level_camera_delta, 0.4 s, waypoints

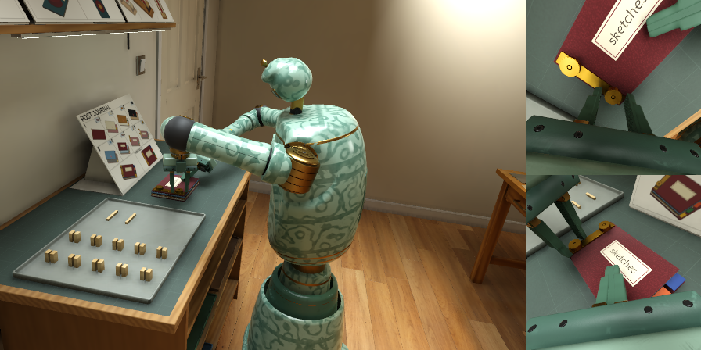R -229 595 1397, -52 56 -65, -78 0 63, 0. L -228 589 1290, 1 100 1, 96 -1 28, 37. Base. Camera 632, 4 37 93, 99 -11 0

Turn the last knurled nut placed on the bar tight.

R500508500501500498501 L499500500499404500500 B500500500
